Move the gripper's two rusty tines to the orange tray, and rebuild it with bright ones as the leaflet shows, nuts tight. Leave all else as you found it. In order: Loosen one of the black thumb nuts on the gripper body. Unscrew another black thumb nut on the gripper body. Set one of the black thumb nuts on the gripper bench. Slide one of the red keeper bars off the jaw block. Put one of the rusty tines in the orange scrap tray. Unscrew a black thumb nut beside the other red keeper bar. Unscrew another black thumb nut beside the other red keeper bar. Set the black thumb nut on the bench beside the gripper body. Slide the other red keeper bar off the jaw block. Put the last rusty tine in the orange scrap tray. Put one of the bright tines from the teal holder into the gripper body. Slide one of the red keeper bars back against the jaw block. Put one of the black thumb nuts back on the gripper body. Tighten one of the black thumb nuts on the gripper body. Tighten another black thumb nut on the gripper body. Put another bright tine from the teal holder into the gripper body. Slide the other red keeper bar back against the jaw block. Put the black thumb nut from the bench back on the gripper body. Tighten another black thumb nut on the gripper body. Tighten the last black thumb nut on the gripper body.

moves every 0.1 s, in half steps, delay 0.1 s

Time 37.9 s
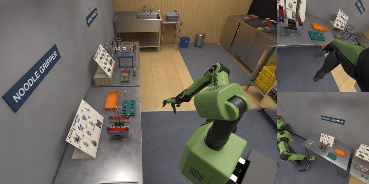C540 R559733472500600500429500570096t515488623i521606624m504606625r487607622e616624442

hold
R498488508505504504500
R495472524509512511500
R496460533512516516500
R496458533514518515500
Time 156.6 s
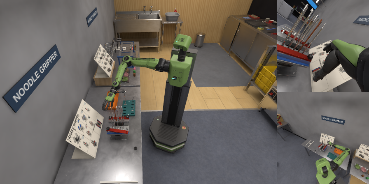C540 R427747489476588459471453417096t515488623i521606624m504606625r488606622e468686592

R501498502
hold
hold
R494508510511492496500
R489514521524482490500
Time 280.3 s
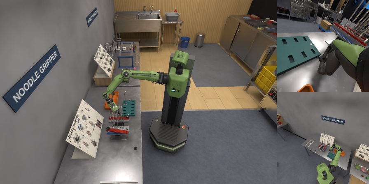C540 R440785508519598503554492416013t518527606i517565608m506544568r490541560e465704561

R470414430500540500500
R469406428496544498500
R470404430496546498500
R475406426496546498500
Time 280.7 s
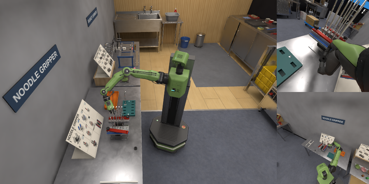C540 R433764491520598495522490403013t518527606i517565608m506544568r490541560e467696560

R477414423497546499500
R483438424498546501500t499501499
R489464430500542500500
R495490445503532501500i501495498
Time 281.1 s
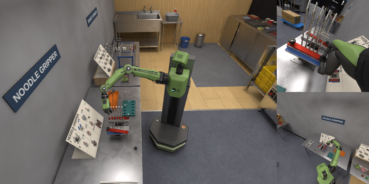C540 R430753476518598489492490401013t517526606i517565608m506544568r490541560e470688555

R500510461503522501500t499502499m500500499r500501499
R500522481501514502500e503500489
R499524494501508502500t499501499i501496498
R500514500498504501500
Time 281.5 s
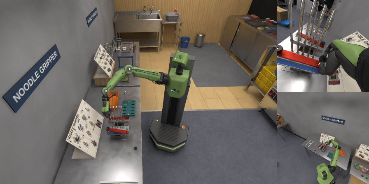C540 R430757473516598489483492402013t517526607i518565608m506544567r490542559e470686551

Rm500500501r500499501
hold
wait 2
R500504500500502500500
R502510499
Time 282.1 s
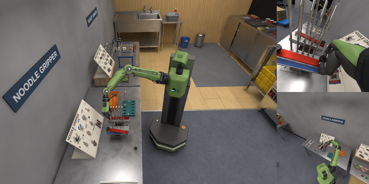C540 R430757473515598488482491402013t517526606i518565608m506544568r490541560e470687552

R502514499500504500500
R500514500500504500500
R500514500500504500500
R500512500500504500500
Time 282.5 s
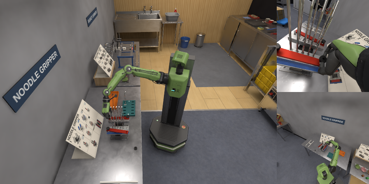C540 R430760472515598488480491402013t517526606i518565607m506544568r490541560e470688552

R500508500
hold
hold
hold
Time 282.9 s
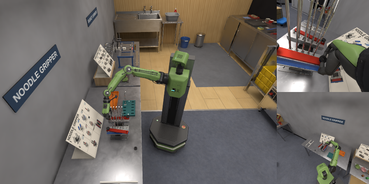C540 R430761472515598488478491403013t517526606i518565608m506544568r490541560e470688552

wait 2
Rt500501500i500498500
Rt500501500i500499500
Rt500498500i500501500
Rt500496500i500503500
Rt500495499i500504499
Rt499493500i499509499m500500502r500500501
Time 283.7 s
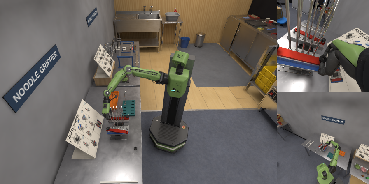C540 R430761472515598488478491403019t517522606i518569608m506544568r490541560e470688552

Rt499496500i499507500m500500504r500499503
Ri499504500m500500505r500499504
Rr500500504
Rm500500502
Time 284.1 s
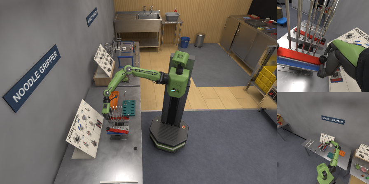C540 R430761472515598488478491403025t516519607i517575608m506544573r490540564e470688552

R500492500500498500500m500500501
R502476499500494500500m500500501r500500501
R502466499500490500500
R502468499500492500500
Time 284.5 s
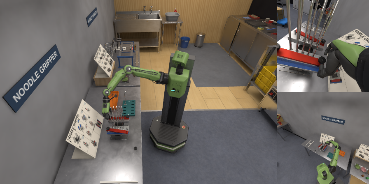C540 R430756472515598488483491402025t516519607i517575608m506543574r490540566e470687552

R500478500
R500490500502498499500
hold
hold
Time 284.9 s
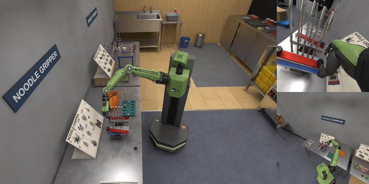C540 R430754472516598489484492402025t516519607i517575608m506544574r490540566e471686551

hold
hold
R502496520498484501500
R504490542499466503500
R507482563498450504500
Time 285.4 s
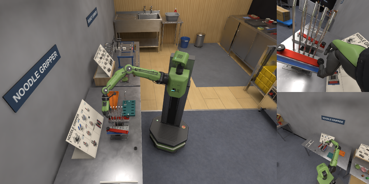C540 R430753478516598491499491400025t516519607i517575608m506544574r490540566e470687553

R510480571495444503500
R512482567492446502500
R513484557492452502500
R511488542494464501500
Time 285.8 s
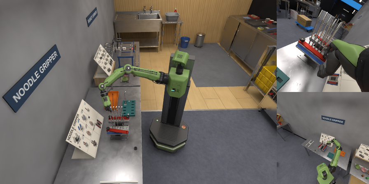C540 R432750489517598492531487406025t516519607i516575608m506544574r490540566e468690558

R508492530496476500500
R505496516498488501500
R503498505500496500500
hold
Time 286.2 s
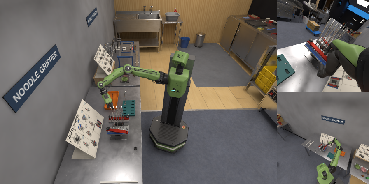C540 R433749493517598491542485410025t516519607i517575608m506544574r490540566e468691559

hold
B501500499
B509500491
B525499476
R496502498 B541499459
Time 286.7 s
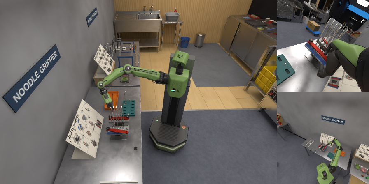C540 R432749494517598491540485410025t516519607i517575608m506544574r490540566e467691559

R495504496 B550498450
B551498449
B544498455
B530499470
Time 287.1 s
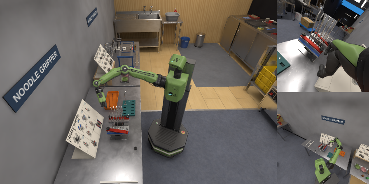C540 R416749498516598489527485405025t516519607i516575608m506544574r490540566e459691558

hold
R505496501
R505496501
hold
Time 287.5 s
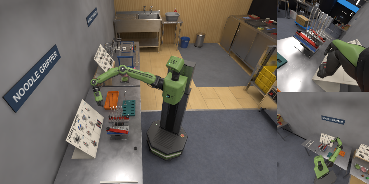C540 R412749500516598488524485404025t516519607i517575608m506544574r490540566e458691558

hold
hold
hold
hold
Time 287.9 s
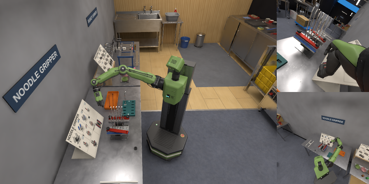C540 R412749500515598488524485404025t516519607i517575608m506544574r490540566e458691558

Rt501500502i500502503m500500502
Rt501494510i500510512m499502516r500498508
Rt501484516i502521516m498515536r499505532
Rt500474514i503526512m498547546r498529551
